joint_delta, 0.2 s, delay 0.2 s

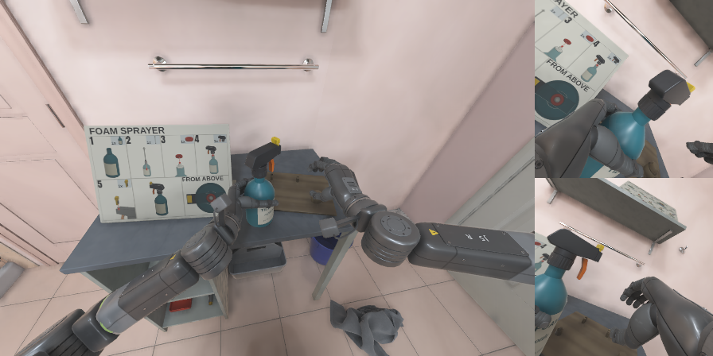R joints 93 70 -92 140 -7 -63 105, 525 -202 179, 74 22 -63, 66 -9 74, 50, tips 15 14 125, 21 79 125, 4 79 125, -12 80 122, -27 81 109. L joints 52 21 -58 120 -8 -60 133, 540 -65 143, 44 -87 -21, -90 -44 -4, 76, tips 15 6 124, 21 -84 125, 4 -85 126, -13 -88 122, -28 -87 109. Torso joints 175. Base. Head -9 29. Camera 174 -15 487, 77 -13 -63, -15 -99 3

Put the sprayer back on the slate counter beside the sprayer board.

R501501500500500500500500t499499500m500500500r500500500l500500500 L463505490472460545518485t500462502i499524497m501514497r501505499l502507501 B500500500 E500500
